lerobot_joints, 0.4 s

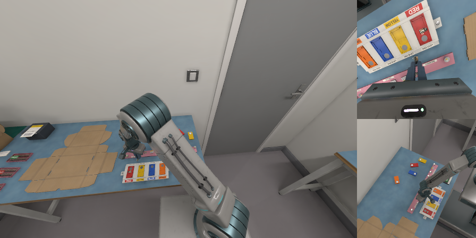R joints -53 39 -8 104 8 37 57, 403 375 59, 0 0 -100, 28 96 0, 6. Torso joints 537. Base. Camera 6 146 734, 73 -4 -68, -5 -100 0
{"j1.pos": -53.3, "j2.pos": 39.0, "j3.pos": -7.7, "j4.pos": 104.4, "j5.pos": 8.3, "j6.pos": 37.0, "j7.pos": 57.0, "grip.pos": 5, "t1.pos": 537.1, "forward.pos": 0.0, "left.pos": 0.0, "turn_left.pos": 0.0}

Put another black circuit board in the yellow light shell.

{"j1.pos": -46.4, "j2.pos": 36.6, "j3.pos": 4.7, "j4.pos": 109.0, "j5.pos": -4.5, "j6.pos": 34.4, "j7.pos": 21.7, "grip.pos": 6, "t1.pos": 537.1, "forward.pos": 0.0, "left.pos": 0.0, "turn_left.pos": 0.0}
